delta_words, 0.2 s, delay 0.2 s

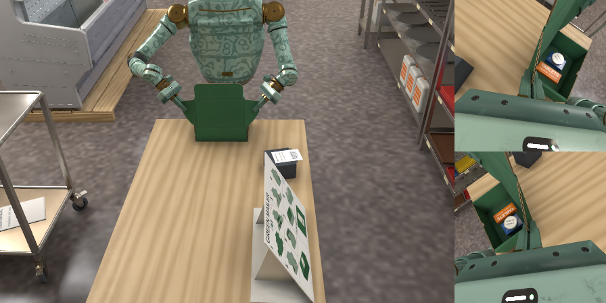R -233 1008 1756, 66 66 -36, -50 3 -87, 2. L 81 1009 1731, -71 66 -25, -36 -3 93, 2. Base. Camera 1176, -2 58 81, 100 4 0

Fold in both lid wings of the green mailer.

R right 21 down 1 away 21 tipaway 1 cw 29 tipleft 1 close 2 L left 16 away 22 ccw 29 tipright 1 close 2 B500500500
